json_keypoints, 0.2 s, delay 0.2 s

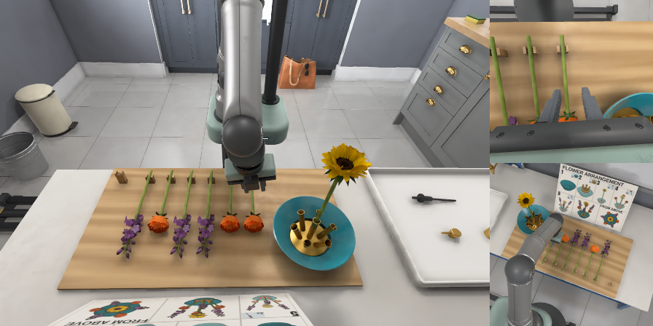R 471 61 88, -22 16 -96, -2 99 17, 32. Camera 868 17 593, -69 3 -72, 1 100 3
{"arm": {"points": [497.4, 41.5, 203.7, 471.4, 34.7, 83.8, 470.1, 86.4, 92.6]}}

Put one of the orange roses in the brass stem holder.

{"arm": {"points": [504.7, 35.3, 188.5, 458.7, 27.5, 74.9, 458.4, 79.2, 83.5]}}
